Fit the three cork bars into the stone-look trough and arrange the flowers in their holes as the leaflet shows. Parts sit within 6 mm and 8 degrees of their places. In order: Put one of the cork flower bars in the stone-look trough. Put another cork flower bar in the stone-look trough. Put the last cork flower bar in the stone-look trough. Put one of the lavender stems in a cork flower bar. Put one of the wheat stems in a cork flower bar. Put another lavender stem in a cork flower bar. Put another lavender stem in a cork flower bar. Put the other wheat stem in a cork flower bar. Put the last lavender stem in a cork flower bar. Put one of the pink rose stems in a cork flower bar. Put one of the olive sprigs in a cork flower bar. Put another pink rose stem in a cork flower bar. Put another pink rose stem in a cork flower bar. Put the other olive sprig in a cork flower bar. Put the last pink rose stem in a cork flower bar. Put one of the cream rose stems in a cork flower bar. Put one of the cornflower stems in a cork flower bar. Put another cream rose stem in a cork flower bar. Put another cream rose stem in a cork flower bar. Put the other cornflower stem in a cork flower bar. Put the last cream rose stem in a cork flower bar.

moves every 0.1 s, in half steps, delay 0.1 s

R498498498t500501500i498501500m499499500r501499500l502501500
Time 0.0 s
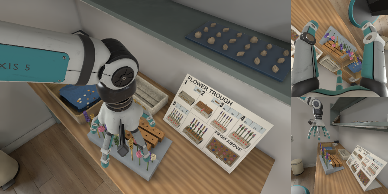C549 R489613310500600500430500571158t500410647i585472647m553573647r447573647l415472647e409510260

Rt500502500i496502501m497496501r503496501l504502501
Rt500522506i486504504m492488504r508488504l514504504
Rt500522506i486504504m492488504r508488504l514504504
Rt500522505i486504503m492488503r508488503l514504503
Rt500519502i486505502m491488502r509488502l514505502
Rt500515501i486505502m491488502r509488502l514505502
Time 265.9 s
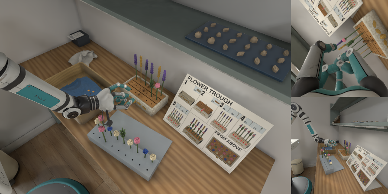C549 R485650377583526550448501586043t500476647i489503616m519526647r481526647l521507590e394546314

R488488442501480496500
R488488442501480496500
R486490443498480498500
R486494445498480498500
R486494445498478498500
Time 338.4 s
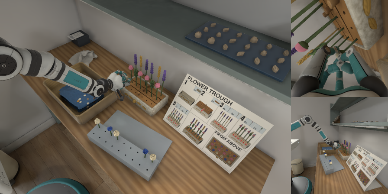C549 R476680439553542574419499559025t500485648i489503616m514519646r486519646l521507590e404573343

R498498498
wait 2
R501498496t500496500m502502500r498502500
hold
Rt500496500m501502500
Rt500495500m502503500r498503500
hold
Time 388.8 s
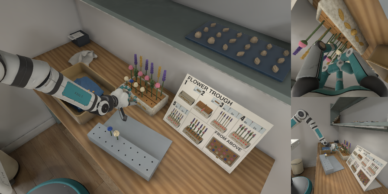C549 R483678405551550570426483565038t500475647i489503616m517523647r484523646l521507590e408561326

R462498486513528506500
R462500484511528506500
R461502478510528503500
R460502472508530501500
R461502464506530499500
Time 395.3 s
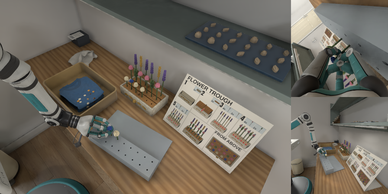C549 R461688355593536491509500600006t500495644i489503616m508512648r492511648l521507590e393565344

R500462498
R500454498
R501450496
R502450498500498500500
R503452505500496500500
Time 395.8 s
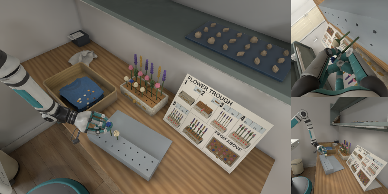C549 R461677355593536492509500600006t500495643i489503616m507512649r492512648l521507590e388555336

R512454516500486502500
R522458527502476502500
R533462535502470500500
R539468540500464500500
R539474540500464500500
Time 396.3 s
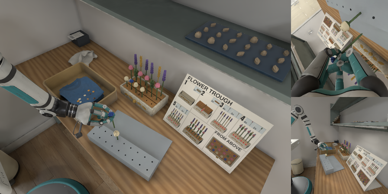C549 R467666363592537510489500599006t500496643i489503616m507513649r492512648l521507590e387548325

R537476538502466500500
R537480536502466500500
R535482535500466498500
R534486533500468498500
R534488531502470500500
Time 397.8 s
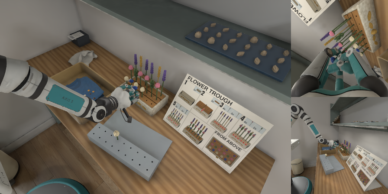C549 R493656393553536577418501557006t500496643i489503616m507513649r492512648l521507590e407554314

R525498524498472500500
R525498524498472500500
R525498526500470498500
R525500524500468498500
R525502524498466500500
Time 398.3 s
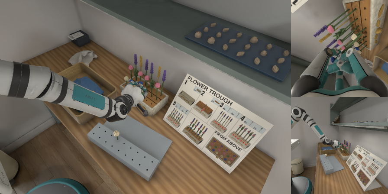C549 R500656401531536588405502532006t500496643i489503616m507513649r492512648l521507590e417563314

R525504524498464500500
R523508523498464500500
R521512523500464500500
R517516521500466500500
R514520518502470500500
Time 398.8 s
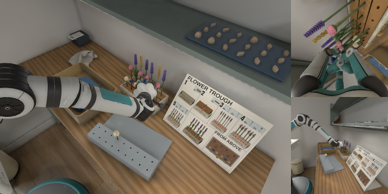C549 R506659408499538593400502498006t500496643i489503616m507513649r492512648l521507590e430581316

R508520515504478501500
R503522510504486503500
R499524506502494502500
R498530500
R496532499
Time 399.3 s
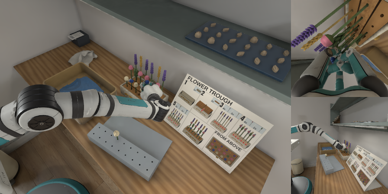C549 R508667411484536592401501483006t500496643i489503616m507513649r492512648l521507590e435595318

R498528500
R498516500
hold
hold
hold
hold
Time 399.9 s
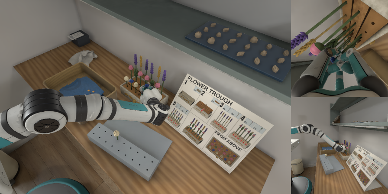C549 R507672411485536592401501483006t500496643i489503616m507513649r492512648l521507590e436598319

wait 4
R494498497
R492500497
R495502495
R497504495
R496506497
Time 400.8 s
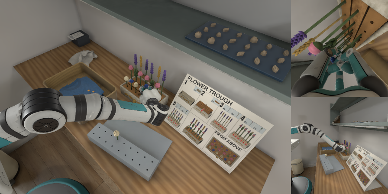C549 R507672411485536592401501484006t500496643i489503616m507513649r492512648l521507590e435597318

R498506500
R498504500
R498504498
R498506498
R498506498
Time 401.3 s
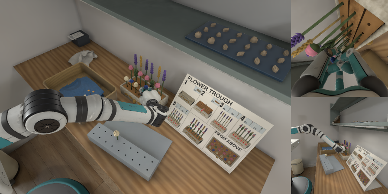C549 R506674411485536592401501483006t500496643i489503616m507513649r492512648l521507590e436599319

hold
hold
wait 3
R498500500
R498494500
R496490499
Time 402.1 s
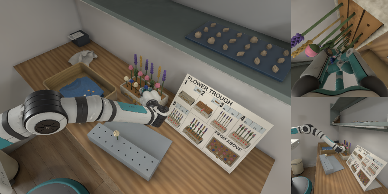C549 R507674411485536592401501483006t500497642i489503616m506513649r491512648l521507590e436599319

R496486499
R498486498
R498490498
R498494498
hold
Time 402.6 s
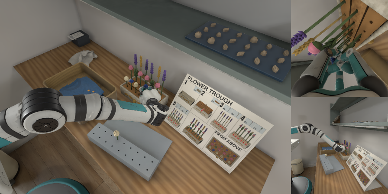C549 R506672411485536592401501484006t500496642i489503616m507513649r492512648l521507590e435597318

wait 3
R498500498
R501504496
R501506496
R498506498
R498506498
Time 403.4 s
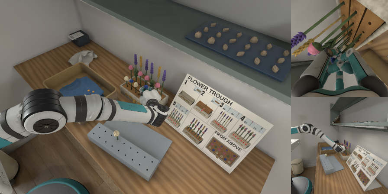C549 R507673410485536592401501483006t500497642i489503616m507513649r492512648l521507590e436598318

R498506498
R498504500
R498504500
hold
hold
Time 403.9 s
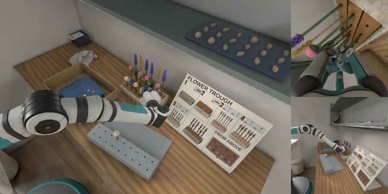C549 R507675410485536592401501483006t500497642i489503616m507513649r492512648l521507590e436599318

hold
hold
hold
R500500500497500504500
R502504502495500505500
R503510505493498507500
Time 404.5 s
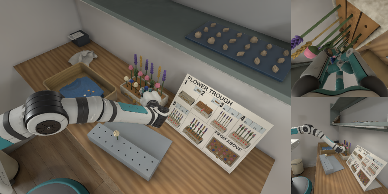C549 R507676411484537591401498483006t500496642i489503616m507513649r492512648l521507590e436600319

R503514505493500507500
R502518502495500505500
R500520502
R500522500
R498518500
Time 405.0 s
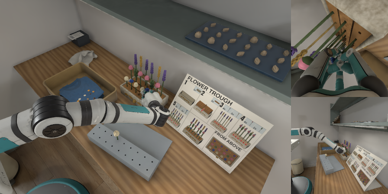C549 R508682412482540590402493483006t500496642i489503616m507513649r492512648l521507590e437607320

R498514498
R498510498
R498506498
R498504500
hold
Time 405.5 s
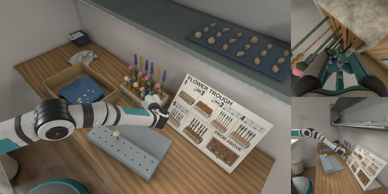C549 R508685412482540590402494483006t500497642i489503616m507513649r492512648l521507590e438609320

hold
hold
Rt500496501m502502500r498502500
Rm503501500
Rt500495501m504501500r498502500
Rt500495501m504501500r498502500
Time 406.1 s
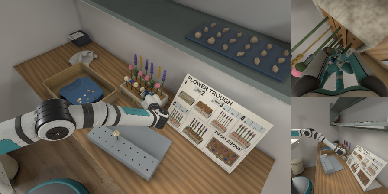C549 R508685412482540590402494483010t500494643i489503616m508514649r491514648l521507590e438610320

Rt500495501m502502500r498502500
Rt500495501m501502500r498502500
Rt500495501m501503500r498502500
Rt500495501r498502500
Rt500495501m502502500r498502500
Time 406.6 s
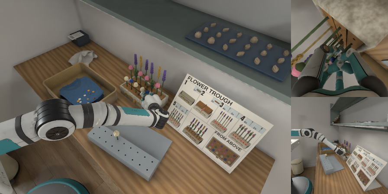C549 R508685412482540590402494483021t500485645i489503616m512517649r488516648l521507590e438610320

Rt500495501m502502500r498502500
Rt500495500m502502500r498502500
Rt500495500m502502500r499502500
R499496494t500498500m502502500r499502500
R501496480t500501499m502502500r499502500
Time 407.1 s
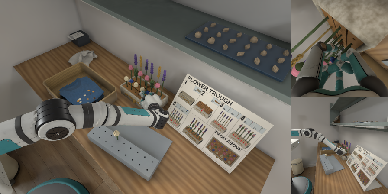C549 R508685412482540590402493483031t500478645i489503616m514520648r486519648l521507590e438610320

R503496464t500501499m501502500r498502500
R505494454t500499500m501502500r498502500
R505492450500500500500t500497502m501502500r499502500
R497486439502504502500m502502500r499502500
R486476427503508505500m502502500r499502500
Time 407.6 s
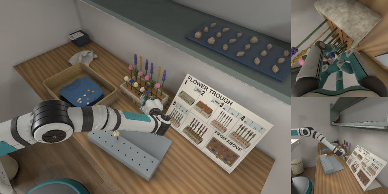C549 R509684400482540590402493484036t500476646i489503616m516522648r484522648l521507590e439603314

R478466416505510505500
R468464413507512507500m501501499r499501499
R460464409507516507500m500501499
R456464409507518505500m499500499r500500499
R453466408507518505500m499499499
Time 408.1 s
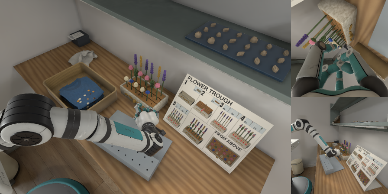C549 R502675377493534594401489497040t500476647i489503616m518524648r483524647l521507590e434580301

R447470407506518503500
R443476407504518503500
R440482409504520501500
R436494414502520498500
R429508417499520496500
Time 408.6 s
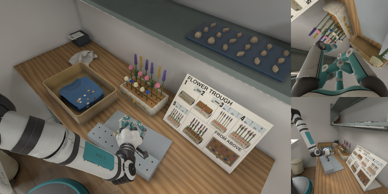C549 R489669354509529595402486514039t500476647i489503616m517523647r483523647l521507590e426566290

R426524425493520491500
R426538435492518489500
R436544456489514490500
R451544477489510492500
R472534500491506495500
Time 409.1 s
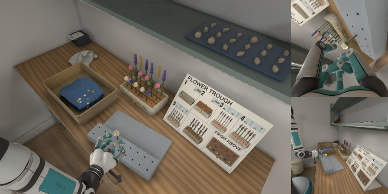C549 R469678334530534589406497533039t500476647i489503616m517523647r483523647l521507590e421560280

R492522517495502495500
R504512527
R508506529
R505502519
hold
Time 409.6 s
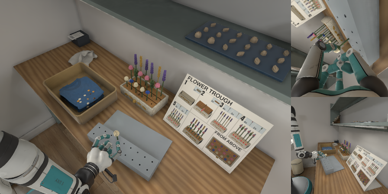C549 R468683339532536588406500534039t500476647i489503616m517523647r483523647l521507590e423562284

hold
hold
hold
R503498508
R507498519
R508498525
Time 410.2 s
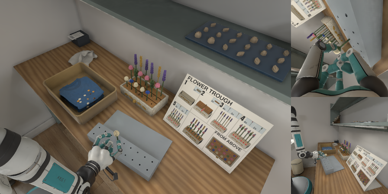C549 R469683341532536588406500535039t500476647i489503616m517523647r483523647l521507590e423562285

R508498525500502500500
R507498521
R504498517
R502498512
R503498508
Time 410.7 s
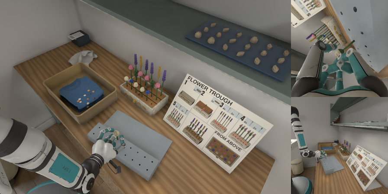C549 R471683347533536587406500535039t500476647i489503616m517523647r483523647l521507590e423562291

R501498504
hold
hold
Rt500502501m498498500r502498500
Rt500504500
Rt500505500m497496499r503496499
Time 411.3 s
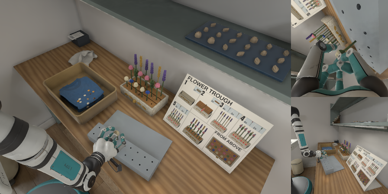C549 R472683348533536587406500535035t500477647i489503616m516522647r484522647l521507590e423563291

Rt500505500m497496498r503496498
Rt500505500m497496498r503495498
Rt500505499m497496498r503496498
Rt500505499r503496499
Rt500505499
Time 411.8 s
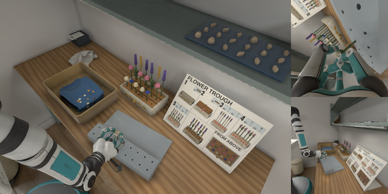C549 R472683349533536587406500535025t500483647i489503616m513518645r487518646l521507590e423563291

Rm498497499
Rt500505499r502496498
hold
Rt500506498
hold
